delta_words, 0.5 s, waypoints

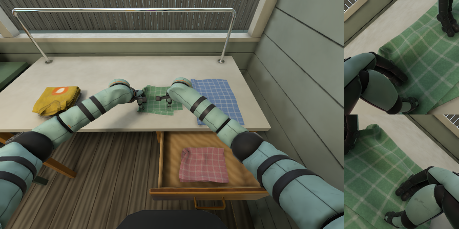R -18 509 495, -17 98 1, -7 -2 100, 30, tips 13 18 104, 18 61 105, 3 61 105. L -142 509 485, 17 98 1, -3 1 -100, 30, tips 13 -18 105, 18 -61 105, 4 -62 105. Base. Head 0 43. Camera 1363, 0 77 64, 100 0 0

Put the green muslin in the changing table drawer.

R down 2 near 32 tipaway 0 open 1t500500500i500499500m501499501 L down 3 near 29 tipaway 0 open 1t500500499i500500500m500501500 B500500500 E499500
